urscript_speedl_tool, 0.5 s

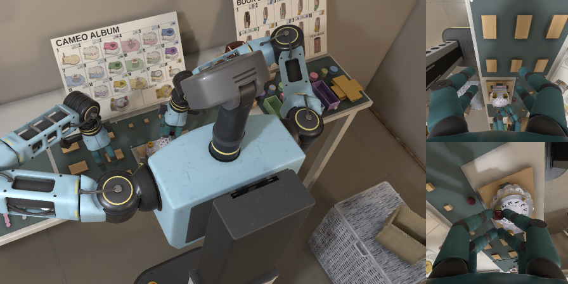R -11 1127 853, -21 98 -3, 12 0 -99, 12, tips 19 -12 131, 19 16 131, -19 7 128, -19 -5 128. L -187 1065 715, 16 98 8, -45 0 89, 70, tips 19 43 131, 19 -43 131, -19 -43 131, -19 43 131. Base. Camera 1204, 10 80 59, 99 -12 0

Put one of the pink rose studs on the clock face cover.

speedl(in_tool([0.002, 0.000, 0.010, 0.00, 0.00, 0.00]), a=5) # right
rq_move(255) # right
set_thumb([0.000, 0.000, 0.000]) # right
set_index([0.000, 0.000, 0.000]) # right
set_middle([0.000, 0.000, 0.000]) # right
set_ring([0.000, 0.000, 0.000]) # right
speedl(in_tool([0.000, 0.000, 0.000, 0.00, 0.00, 0.00]), a=5) # left
rq_move(96) # left
set_thumb([0.000, 0.000, 0.000]) # left
set_index([0.000, 0.000, 0.000]) # left
set_middle([0.000, 0.000, 0.000]) # left
set_ring([0.000, 0.000, 0.000]) # left
set_base([0.000, 0.000, 0.000])
